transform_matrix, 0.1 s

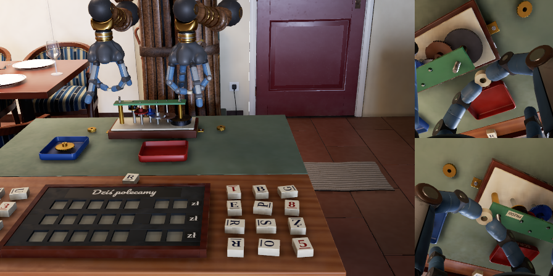R 462 -231 911, 0 0 -100, 43 90 0, 15, tips 0 -17 162, 120 0 175, 0 18 162, -123 0 175. L 517 52 907, -1 0 -100, -28 96 1, 16, tips 0 17 162, 124 0 174, 0 -18 162, -118 0 176. Base. Camera 2003 87 1337, -93 1 -37, 3 100 -3
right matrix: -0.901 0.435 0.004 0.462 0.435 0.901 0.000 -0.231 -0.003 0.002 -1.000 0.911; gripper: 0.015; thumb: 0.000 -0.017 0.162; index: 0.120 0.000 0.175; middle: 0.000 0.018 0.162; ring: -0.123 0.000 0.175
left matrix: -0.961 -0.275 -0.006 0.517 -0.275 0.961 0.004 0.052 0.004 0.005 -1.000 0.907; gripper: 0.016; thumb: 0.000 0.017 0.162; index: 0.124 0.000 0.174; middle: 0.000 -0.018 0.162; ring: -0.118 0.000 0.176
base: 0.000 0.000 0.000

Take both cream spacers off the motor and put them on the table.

right matrix: -0.882 0.471 0.001 0.442 0.471 0.882 -0.003 -0.263 -0.002 -0.003 -1.000 0.887; gripper: 0.000; thumb: 0.000 -0.012 0.159; index: 0.119 0.000 0.176; middle: 0.000 0.011 0.158; ring: -0.129 0.000 0.170
left matrix: -0.961 -0.276 -0.004 0.536 -0.276 0.961 0.006 0.086 0.002 0.007 -1.000 0.883; gripper: 0.001; thumb: 0.000 0.013 0.159; index: 0.129 0.000 0.171; middle: 0.000 -0.011 0.157; ring: -0.116 0.000 0.177
